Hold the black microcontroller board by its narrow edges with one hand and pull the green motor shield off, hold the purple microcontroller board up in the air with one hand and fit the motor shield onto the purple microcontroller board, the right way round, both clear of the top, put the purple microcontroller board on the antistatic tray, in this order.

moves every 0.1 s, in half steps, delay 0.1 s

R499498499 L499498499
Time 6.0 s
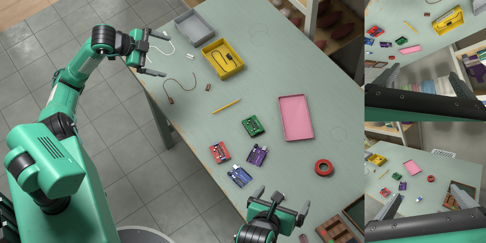C559 R523817377538558572591492459110e490857279 L439824501577563510515467593110e343864509

Re502488489
Re502470464
Re501458450
R498498496e501454450
Re499468467
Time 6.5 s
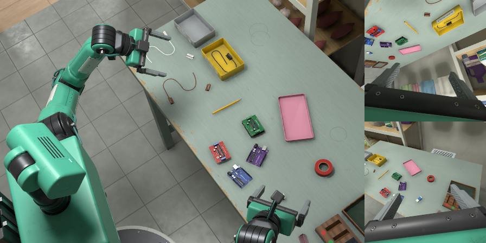C559 R523817377538558572591492458110e490851273 L439824501577563510515467593110e343864509

hold
hold
hold
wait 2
R496498502501498501500
R491498513504494501500
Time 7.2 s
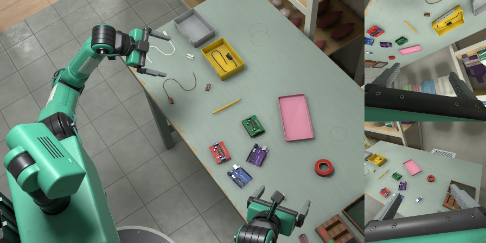C559 R523817377538558572591492459110e490847269 L440824501577563510515467593110e343864509

R483498528506488502500e506502511
R476498545510480504500e508502515
R467494559514474505500e508504521
R459492570520470507500e509506532
R450484581526466510500e511510536
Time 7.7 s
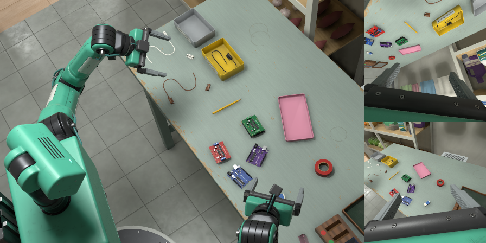C559 R519817385529555579595496468110e491848273 L440824501577563510515467593110e343864509

R443478588529462512500e513512543
R438470594535462515500e513512549
R435462597541464517500e512512553
R436454596545466521500e512512559
R443446594548472524500e511512563
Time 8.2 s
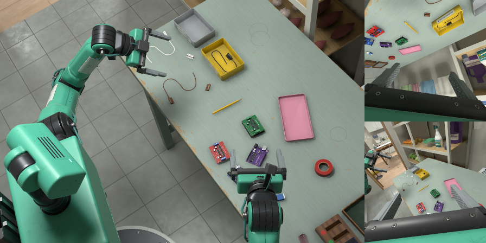C559 R504812410493530595599512504110e495850284 L440824501577563510515467593110e343864509

R455442593550478528500e510510570
R467442594550486534500e509510575
R486450594546496538500e506508578
R503462596541506541500e503506581
R519478599534514543500e501504584
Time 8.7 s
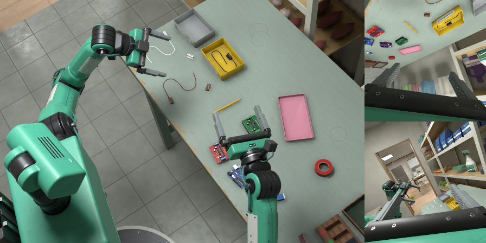C559 R493798436475484595591530529110e498852302 L439824502577563510515467593110e343864509

R533502601524524545500e498504584
R543528602513532543500e496500582
R544548598502540537500e495494581
R544568592490546529500e493488577
R539586583479548524500e493482574
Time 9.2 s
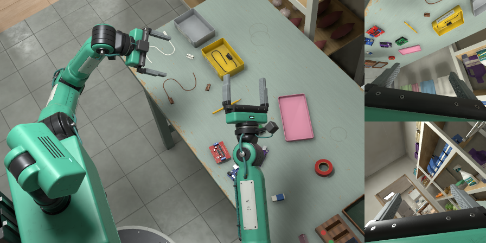C559 R502801462506462592580557518110e497851323 L439824502577563510515467593110e343864509

R533602572468548517500e493480571
R525616559460546512500e491478570
R518624546452544509500e488478567
R509624529448540507500e487476563
R501624514445536505500e486478557
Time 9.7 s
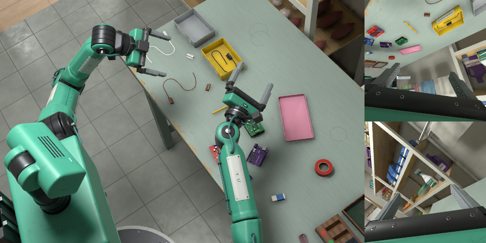C559 R509825480544488589571566474110e495847341 L439824502577563510515467593110e343864509

R496616502443532501500
R492608491442528499500
R489594482445524499500
R486580474450520499500
R486568471455516500500e486486533
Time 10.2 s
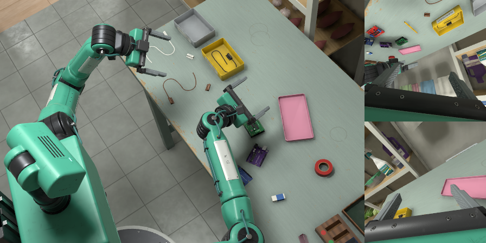C559 R509857481569531565554538425110e491842354 L439824502577563510515467593110e343864509

R488554471460512500500e489482530
R488540474466510499500
R489530477474508499500
R492520482480506498500
R496510489487504499500
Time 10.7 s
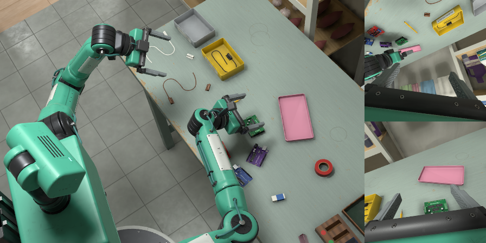C559 R506871475576548544545510411110e489839361 L439824502577563510515467593110e343864509

R497502495
hold
hold
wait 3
R498496496
hold
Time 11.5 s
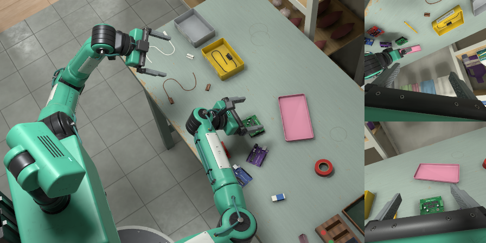C559 R505873474577550540544505410110e488839362 L439824502577563510515467593110e343864509

hold
hold
R499508499500500500484 L507502493500502503460
R497520497 L519508488502506507460
R498536496 L539518481505512512469
R500546497 L554526475505516518500
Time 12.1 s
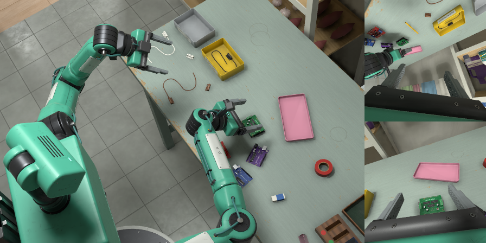C559 R505874474577550540544505410100e488840362 L441825501576564509516467593087e344862510

R500542497 L566532470507520522500
R499528499 L573536469507522525500e565446536
R500514497 L576536466509522526500e592474523
L579536465509524526500e615494506
L579536465509524526500e617506494
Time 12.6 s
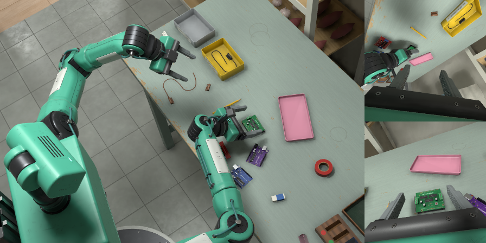C559 R505884474577550540544505410094e486845362 L456833495564577502537467587067e357849519

L576536466507524525500e614502486
L573536466507524525500e600486490
L573534466509522526500e593464494
L573534469509522526500e589458493
L575534470509522524500e590456486
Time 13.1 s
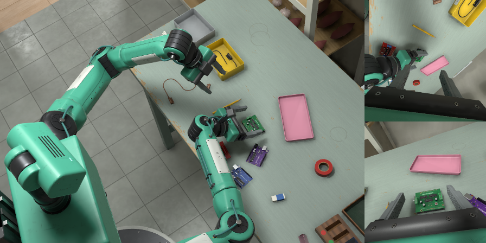C559 R505884474577550540544505410094e486845362 L478845487541591496563475573067e385846517

L575536470507522525500e588454482
L575534470507522525500e590458473
L575532470507524525500e594454466
L573534471509522524500e592458459
L568536475509520524500
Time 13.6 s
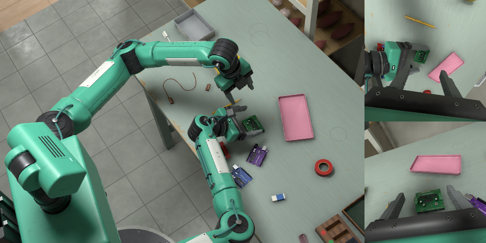C559 R505884474577550540544505410094e486845362 L498854479517598496581488557067e409834511

L558542477508518521500
L543550482505514515500
L528554487503508508500
L514544494502504504500
L503530497
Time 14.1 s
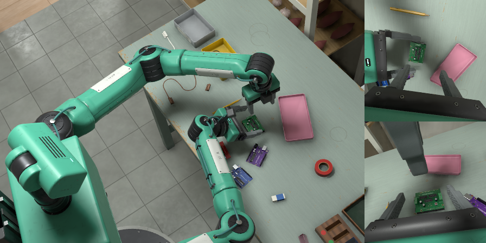C559 R505884474577550540544505410094e486845362 L512866475500600500590500545067e425832500

L498516496
hold
L500498497
hold
hold
hold
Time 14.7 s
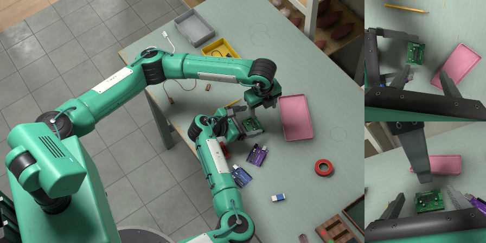C559 R505884474577550540544505410094e486845362 L513871474500600500590500544067e426833500

L497496497
L496494496
hold
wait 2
R500504497501500499496
R501512499
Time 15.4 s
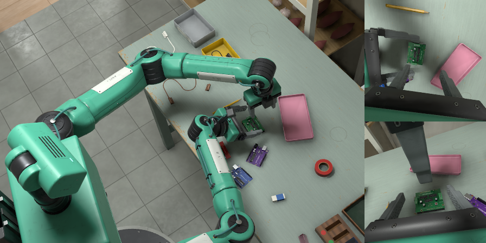C559 R505884474577550540544505410094e486845362 L513871474500600500590500544067e426833500

R503524500
R503532503 L498498496500500500497
R504534501 L494504495
R504528501 L488512492
R503516500 L480524490
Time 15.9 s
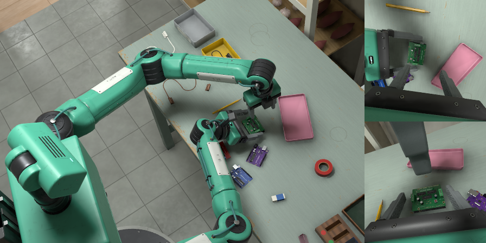C559 R506891474577550540544505410090e484848362 L512871474500600500590500544067e425834500

R499508499 L474534485
L469544483499500499500
R498500496501500501460 L472546486
R498500496501500501460 L480546490
R499500499500500500460 L488538492
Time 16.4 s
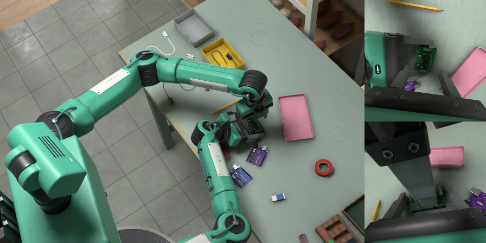C559 R507893474577549540544505410075e483849362 L506882471500600499590500544064e420839502

R499498499500500500490 L494528495
R499498499500500503490 L497516497
R499498499500500503490 L500508497
R499498499500500500500 L500500497
hold
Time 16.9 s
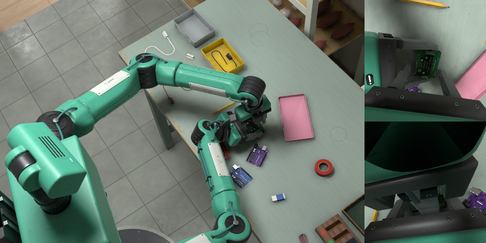C559 R507893475577550540544505410074e483849362 L505888470500600499590500544064e418842502

hold
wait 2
L499506499
L500514500
L499524501
L500524500501500501500
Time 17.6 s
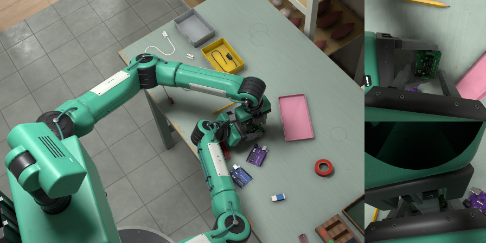C559 R507893475577550540544505410074e483849363 L505889471500600499590500544064e418843502

L500520500
L501510499500500500500
L499504499
hold
hold
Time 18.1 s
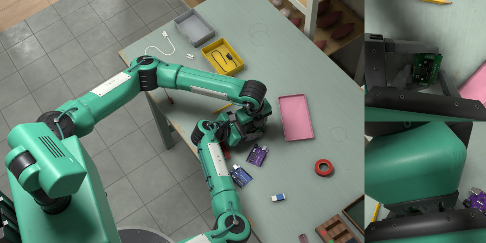C559 R507893475577550540544505410074e483849363 L505894471499600499590501544064e418845501

L500496497500500500460
L500496497500500500460
L499498499500500500460
L497498497500500500490
L499498499500500500490
L499498499500500500490
hold
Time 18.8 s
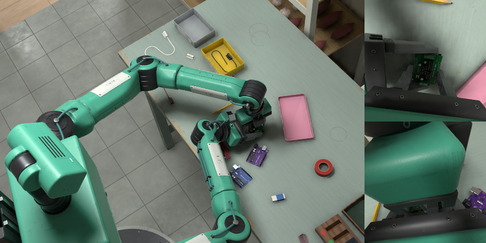C559 R507893475577550540544505410074e483849363 L505894471499600499590501544052e418845501

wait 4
R500500497 L499494499
R500504497 L499492499
R500506497 L499486499
R500508497e499498501 L497480497499500499500
L500476497
L500472497
R501506496 L501470499
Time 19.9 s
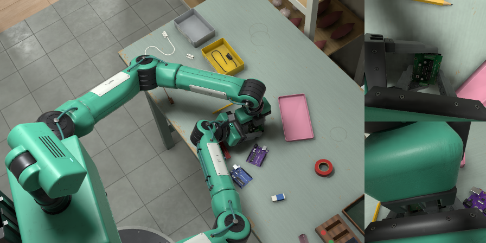C559 R506893475577549540544505410074e483848363 L505893471500600498590501544052e418844502

R501504496 L503480500
R501500496 L509476502501500501500
L513468503
R501498496 L514468502
L511474502
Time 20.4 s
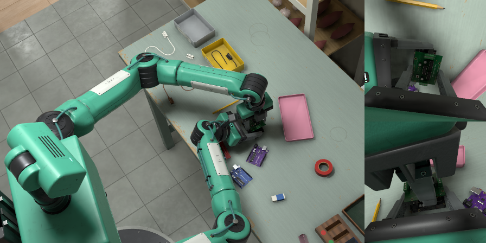C559 R507893475577549540544505410074e483848363 L506887472500600499590501544052e420841502

hold
hold
hold
hold
R500498497500500500516 L501484501
R500496497 L506470505
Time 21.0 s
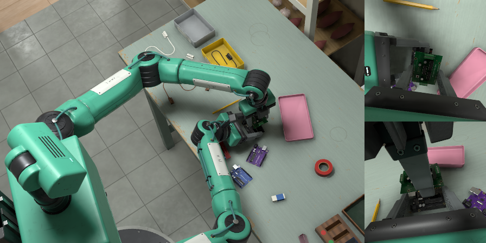C559 R507893475577550540544505410074e484848363 L508883473500600499590501544052e421839501

R498488496 L513446512
R498478496 L517432517501502501500
R494462495500496500500 L514430515501504501500
R495456493500490500500 L508444509501508501500
R498464490501482499500 L500464500500512500500e510490495
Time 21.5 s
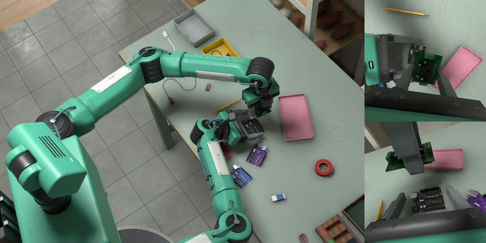C559 R506889474577550541544505411090e485846362 L512870476499600499590501543052e424832501

R501478490501474499500 L495482493500516500500
R502488489501466499500 L492492488500518500500
R501494487501462499500 L491492486500518500500
R502498486500462497500 L489494488500518500500
R502496486500462497500 L489494488500518500500e495488506
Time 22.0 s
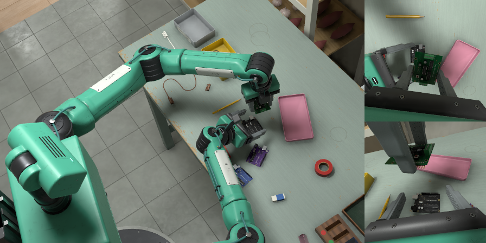C559 R507884472567549556562505422090e493842350 L511865475499600499595501531052e425831501

R502496486501462499500 L489494488500518500500e498482506
R500496484501462499500 L489492488500518500500e498482506
R500496484500462497500 L491494486500518500500
R500496484500462497500 L491494486500520500500
R500496484500462500500 L489494488500520500500
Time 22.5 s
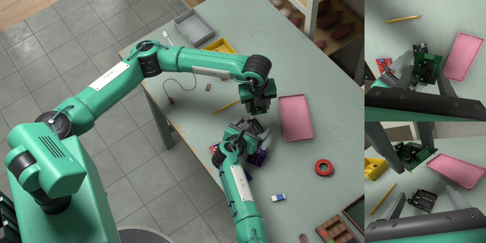C559 R507884469545548575585503447090e500836337 L509864473499600499599501515052e423827503

R500496484500462500500 L489494488500518500500
R500494484501462499500 L489494488500518500500
R500496482500462497500 L489494488500518500500
R499496480500462497500 L489494488500518500500
R497496482501462499500 L489494488500518500500
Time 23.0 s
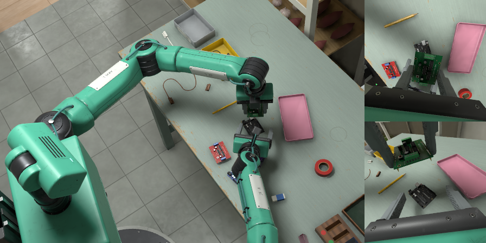C559 R507884465515547587598501482090e504824330 L506863470499600499600501497052e422827504

R500496482501464499500 L489494488500518500500
R500496482500462497500 L491492486500518500500
R499496480500462497500 L489492485501518501500
R499496480500462497500 L488494487501520501500
R499496477499462499500 L489494488500520500500
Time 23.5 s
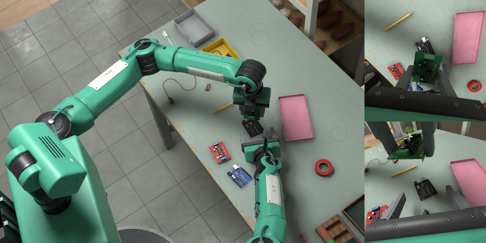C559 R508883461487547587599499516090e505809333 L504862467499600500598501480052e422826505

R499496477499462499500 L491494489500518500500
R499496477500462497500 L489494488500518500500
R499496477501462499500 L491494486500518500500e501488501
R500496479501462499500e494522524 L491494486500518500500e499482504
R500498476500462497500e494534522 L489494488500518500500e499480504
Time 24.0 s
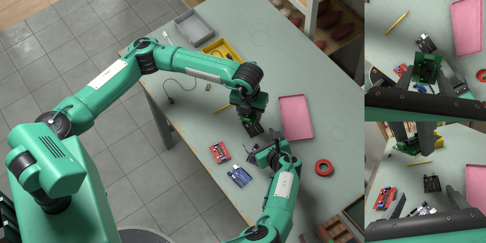C559 R508883455459548578588497548090e503805338 L502861464499600500593501464052e421825505

R500498476500462497500e493540523 L489494488500518500500e503490500
R500496476500462497500e492542527 L491494489499518501500e500496500
R500498476501462499500e486546533 L489494488499518501500
R501498474501464499500 L491494489500516500500
R500502476500466497500 L494494492500512500500
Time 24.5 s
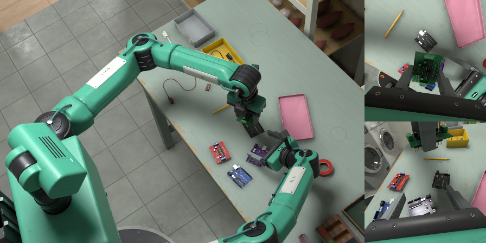C559 R508883449436549559566496575090e501813344 L499860462499600500586501449052e421822506

R500502479500470497500 L495496493500506500500
R498510485501478499500e480546538 L496498496500504500500
R498510490500488500500e484542524
R498506493500496500500
hold
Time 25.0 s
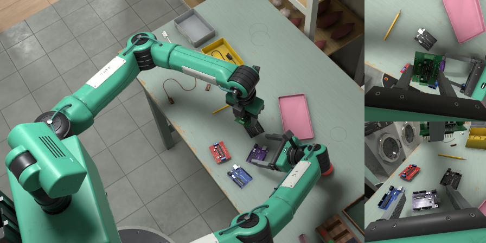C559 R509885445425550544548495588090e498821352 L498860461499600500582501443052e420822507

hold
hold
R496504499
R494512498499500499500
R491524498
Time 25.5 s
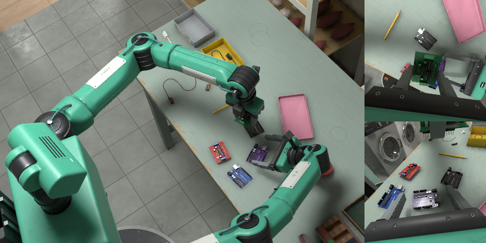C559 R509886445425550543547495588090e498822352 L498860461499600500582501443052e420822507

R491530498
R490532499
R493526499
R494516498
R497506497
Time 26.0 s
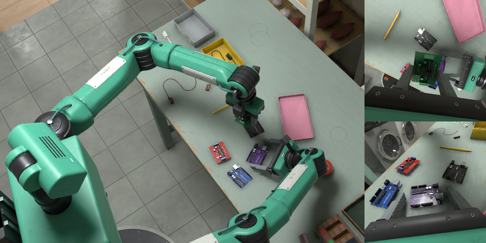C559 R507893445425551543547495588090e496827354 L498860461499600500583501443052e420822507

hold
hold
R497498497
R497498497501500499460
R497498497501500499460
R497498497500500500460
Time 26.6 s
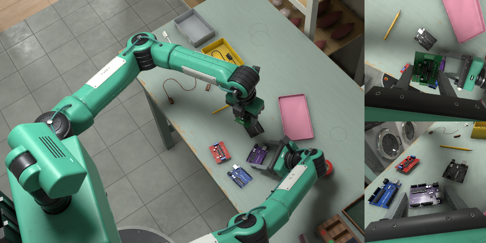C559 R507894445425551543547495588075e496828354 L498860461499600500582501443052e420822507

R497498497500500500490
R497498497500500500490
R498498496500500500490
hold
R497498497
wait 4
R497492497
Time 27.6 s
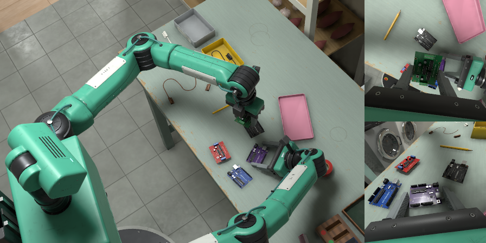C559 R507894445425551543547495588074e495828354 L498860461499600500583501443052e420822507

R497482497 L498498496
R497468495 L496500486
R495456493 L493502472
R492442488500504500500e519452469 L487506454
R488434481501510501500e528440450 L482510439
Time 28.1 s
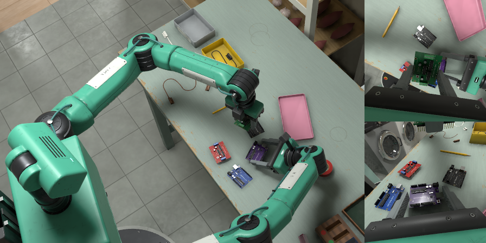C559 R507888445425551543547495588074e498823351 L498861457499600500582501443052e421822506

R486434477501512501500e526440440 L483514432
R484442475501512501500e522450445 L486516434
R486458480501510501500 L496520451
R489472485 L502522467
R494486492500502503500 L506520481
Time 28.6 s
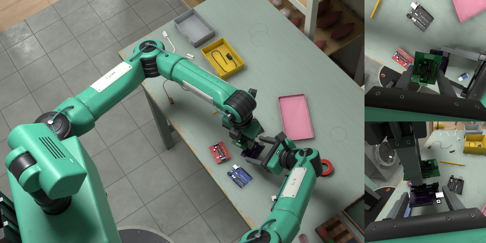C559 R504874440430550551556495583074e504808337 L495865443499600500583501444052e426825502

L504512490
R499498499 L501504496
hold
hold
hold
L507500495
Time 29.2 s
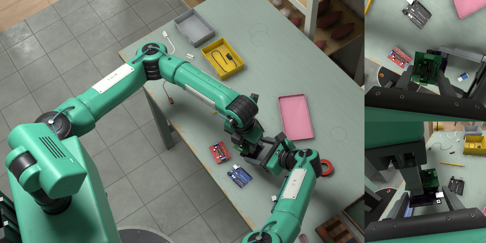C559 R503873440429549551556495583074e504807335 L496868441499600500583501444052e427827500

L514504491
L520506486501500501500
L522506485503498500500
L516506488
L507504493
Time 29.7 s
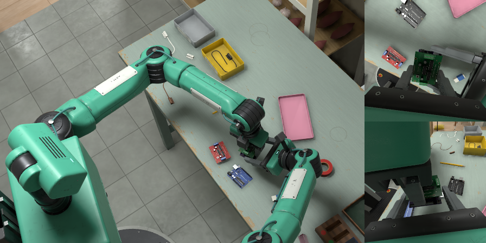C559 R503873440429549551556495583074e504807335 L500869439498600500583502444052e431827497

L501502496
hold
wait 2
L496498499
L496500499500502503500
L496502499
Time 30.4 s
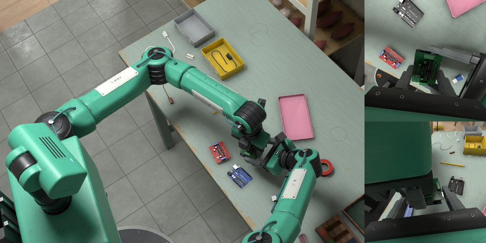C559 R503873440429549551556495583074e504807335 L501870438499600501583502444052e431828496

L497504497
L499508499
L499510499
hold
R497494497500500500500 L497506497
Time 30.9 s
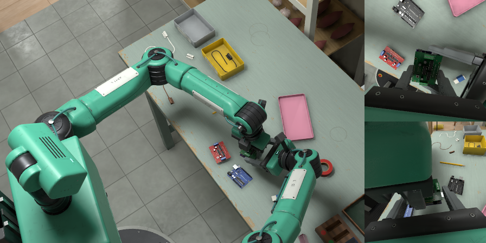C559 R503873440430549551557495582074e504807335 L501872438497600501583503444052e432828496

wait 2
L497506500
hold
L497508500
R499494499 L499506499
L499500499
R499494499501500501511 L499494499
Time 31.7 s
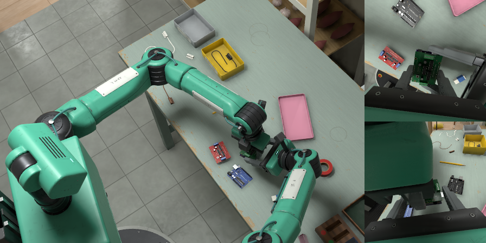C559 R503874440430550551557495582074e504807335 L501872438497600501583502444052e432828496

L497494497
hold
hold
hold
R496500499506498500500
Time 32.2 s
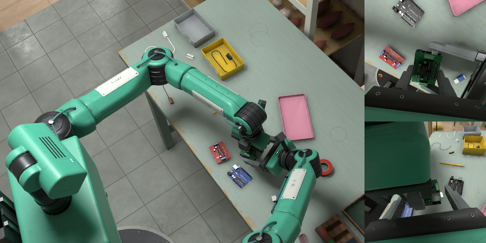C559 R503873440430549552557495582085e504807335 L501872438497600501582503444052e432828496

R494502500513498498500
R493504502521498497500
R492504503527498500500
R492504503524498500500
R496502502520500499500
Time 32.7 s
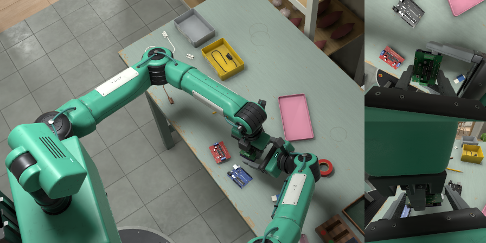C559 R503874441430544555555485582085e505812332 L501872438497600501582503444052e432828496

hold
hold
hold
R499498499500500500460
R499498499500500500460
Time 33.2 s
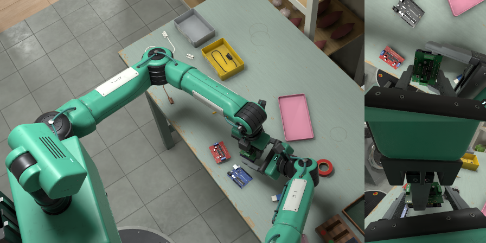C559 R502874441430538560555476580085e505816330 L501872438497600501583503444052e432828496

R497498500500500500460
R497498500500500500490 L499498499
R497496500500500500490 L499500499
R497492500501500501490 L499506499
R496488499 L499510499
R496486499 L497514497501500499500
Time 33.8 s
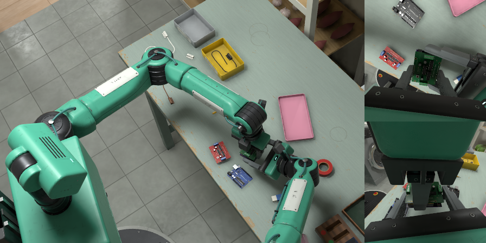C559 R502875441429538560555476580074e505816330 L501872438497600501583503444052e432828496

R496482499502500504500 L499516499
L497516500
R496482502500500503500 L497516500501500501500
hold
hold
R497484500503498505500 L497516500500500500500
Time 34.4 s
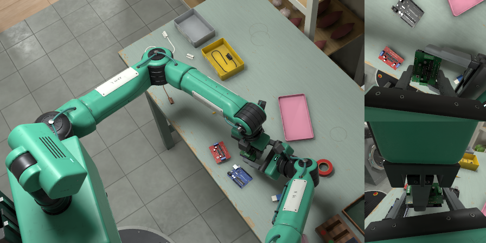C559 R502874441430538560555476580074e505816329 L501872438498600501582502443052e431828496

L497516500500500497500
R497484500503500505500 L497514500500500497500
R497482500503500505500 L497514500500500497500
Re498498509
R497488500500500503500 L499514499
